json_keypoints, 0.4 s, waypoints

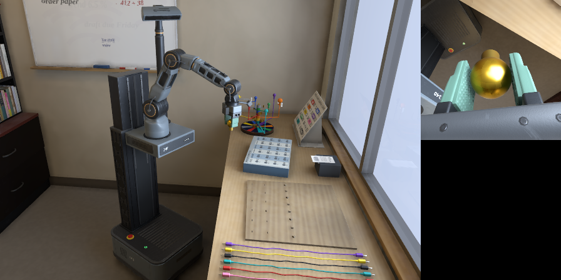R 506 114 280, 0 0 -100, 95 -30 0, 43. Base. Camera 1448 -1210 896, -58 71 -40, 77 63 1
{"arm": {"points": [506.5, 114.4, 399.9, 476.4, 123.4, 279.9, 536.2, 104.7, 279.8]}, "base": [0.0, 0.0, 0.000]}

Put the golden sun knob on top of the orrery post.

{"arm": {"points": [505.0, 115.1, 400.8, 479.7, 122.7, 280.8, 530.0, 107.0, 280.7]}, "base": [-51.3, -5.8, 0.235]}
